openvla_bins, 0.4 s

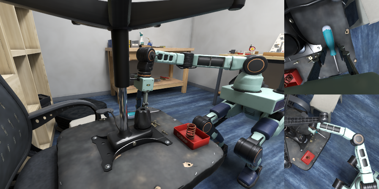R -7 88 693, -9 95 29, -46 -30 84, 45. Base. Camera 886, 0 -94 -33

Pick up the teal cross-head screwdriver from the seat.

128 132 129 131 130 123 84 128 128 128
